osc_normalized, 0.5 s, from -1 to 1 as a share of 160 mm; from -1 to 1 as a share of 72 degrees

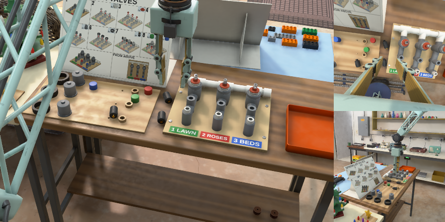R 740 -446 941, 0 -2 -100, -43 -90 1, 52. Base. Camera -273 -190 1662, 75 -18 -63, -21 -98 3

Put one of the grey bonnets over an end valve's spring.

[0.112, 0.719, -0.034, 0.000, 0.000, 0.000, 0.40, 0.000, 0.000, 0.000]
